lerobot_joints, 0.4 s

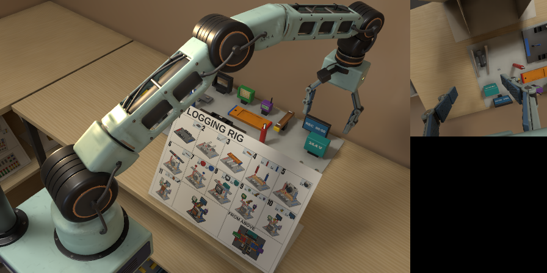R joints 15 53 -17 47 14 82 -26, 638 -240 262, -1 0 -100, 3 100 0, 106. Torso joints 416. Base. Camera -199 -425 912, 60 41 -69, 61 -79 5
{"j1.pos": 14.6, "j2.pos": 52.9, "j3.pos": -17.1, "j4.pos": 47.3, "j5.pos": 13.7, "j6.pos": 81.7, "j7.pos": -25.8, "grip.pos": 77, "t1.pos": 415.8, "forward.pos": 0.0, "left.pos": 0.0, "turn_left.pos": 0.0}

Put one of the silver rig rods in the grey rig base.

{"j1.pos": 15.1, "j2.pos": 58.9, "j3.pos": -15.8, "j4.pos": 50.7, "j5.pos": 14.1, "j6.pos": 71.9, "j7.pos": -26.5, "grip.pos": 32, "t1.pos": 415.8, "forward.pos": -0.1, "left.pos": 0.0, "turn_left.pos": 0.0}
